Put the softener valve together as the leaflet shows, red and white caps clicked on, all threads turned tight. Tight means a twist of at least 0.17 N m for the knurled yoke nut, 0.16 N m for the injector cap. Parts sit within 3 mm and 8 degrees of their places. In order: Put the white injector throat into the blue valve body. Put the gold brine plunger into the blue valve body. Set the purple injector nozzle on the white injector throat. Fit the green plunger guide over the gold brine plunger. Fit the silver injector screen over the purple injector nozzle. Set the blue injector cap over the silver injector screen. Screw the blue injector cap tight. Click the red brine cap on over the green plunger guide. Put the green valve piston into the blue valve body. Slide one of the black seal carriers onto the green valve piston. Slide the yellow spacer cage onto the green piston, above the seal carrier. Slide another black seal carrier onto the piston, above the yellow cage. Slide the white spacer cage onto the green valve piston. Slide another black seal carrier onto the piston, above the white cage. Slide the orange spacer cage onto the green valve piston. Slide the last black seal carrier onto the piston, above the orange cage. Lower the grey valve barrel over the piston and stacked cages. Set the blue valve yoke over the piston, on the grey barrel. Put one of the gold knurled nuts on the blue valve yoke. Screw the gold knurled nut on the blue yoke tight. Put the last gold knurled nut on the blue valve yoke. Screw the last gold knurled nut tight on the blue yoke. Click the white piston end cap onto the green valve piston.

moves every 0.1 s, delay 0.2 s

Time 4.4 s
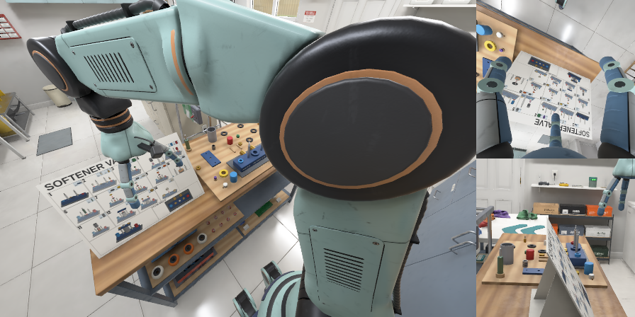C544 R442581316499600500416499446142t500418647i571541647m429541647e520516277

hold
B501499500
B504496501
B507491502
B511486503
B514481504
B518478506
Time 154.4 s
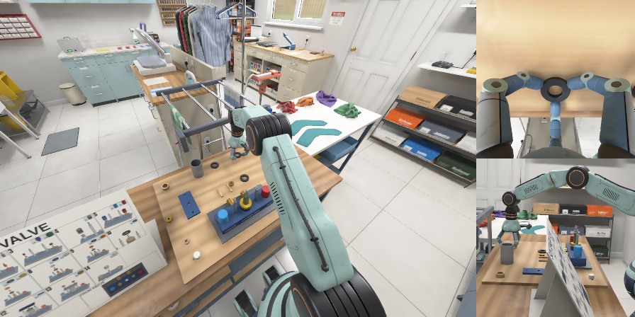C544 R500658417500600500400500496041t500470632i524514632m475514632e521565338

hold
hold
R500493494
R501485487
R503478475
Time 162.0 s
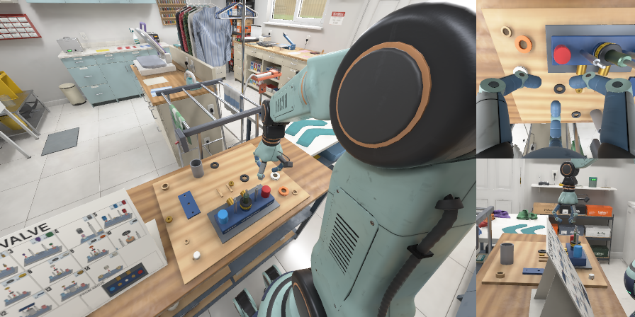C544 R529622355499600500400499497049t500467634i528516634m472516634e536514281

R528530533
R525534531
R518537522
R511538513
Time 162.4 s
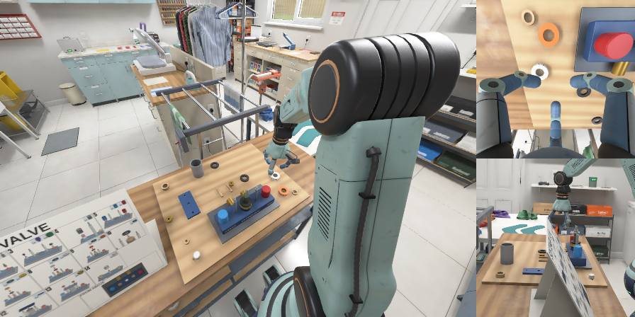C544 R542633370499600500400499497050t500467634i528517635m472517635e538521299

R504531506
R501521502
R500511500
R500504500
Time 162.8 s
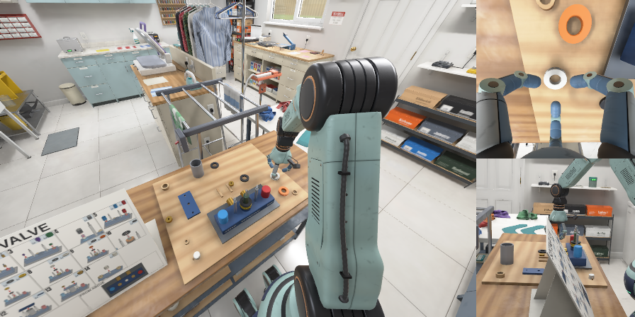C544 R548648377500600500400500497050t500467634i528517635m472517635e541529311

hold
hold
R499507500
R499515500
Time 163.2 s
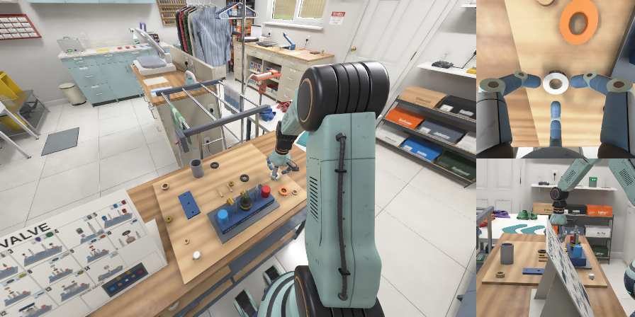C544 R548651377500600500400500497050t500467634i528517635m472517635e541530313

R500516500
R500512500
R499507500
hold
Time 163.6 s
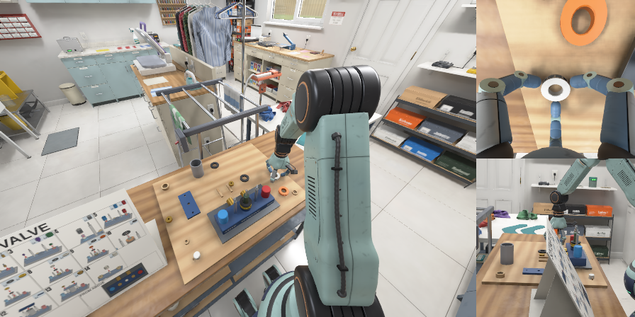C544 R548656377500600500400500497050t500467634i528517635m472517635e541532315

R500501500
Ri501501500m499501500
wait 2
Rt500505499i496498499m504498499
hold
Rt500504499
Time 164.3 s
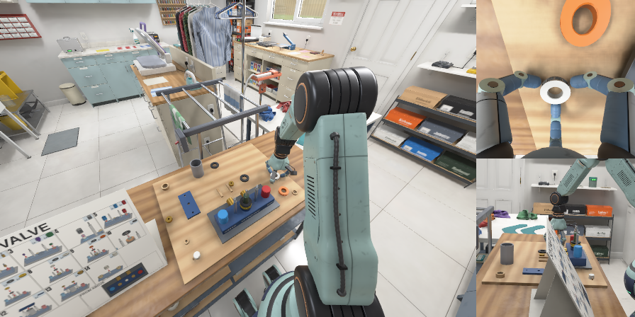C544 R547658377500600500400500497050t500467634i529516634m472517634e541533316

Ri495497499m505497499
Rt500500499i494496497m506496497
Rt500505498i489494494m511493494
Rt500509496i485492491m515492491
